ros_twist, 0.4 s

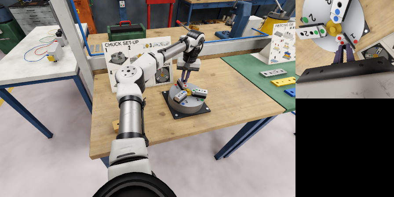R 769 -362 126, 0 0 -100, 39 92 0, 11. Base. Head -14 46. Camera 248 -19 577, 68 -17 -72, -24 -97 0

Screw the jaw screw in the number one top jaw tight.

twist: {linear: {x: 0.000, y: 0.000, z: 0.000}, angular: {x: 0.00, y: 0.00, z: -0.36}}
gripper: {position: 0.026}
cmd_vel: {linear: {x: 0.000, y: 0.000}, angular: {z: 0.000}}
head: {pan: 0.00, tilt: 0.00}
